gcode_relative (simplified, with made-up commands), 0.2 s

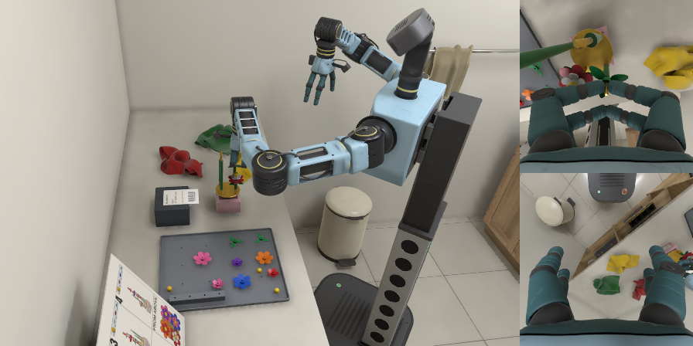R 345 -51 1189, 0 0 -100, 0 100 0, 112, tips 19 -66 131, 19 66 131, -19 66 131, -19 -66 131. L 470 242 995, 0 0 -100, 44 -90 0, 1, tips 19 9 109, 19 -9 109, -19 -6 108, -19 6 108. Base. Camera -180 1256 1855, 40 -70 -59, -85 -53 6

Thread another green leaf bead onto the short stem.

T2 G91 G1 X-0.4 Y0.1 Z-3.8 A0.0 B0.0 C0.0 S0.0
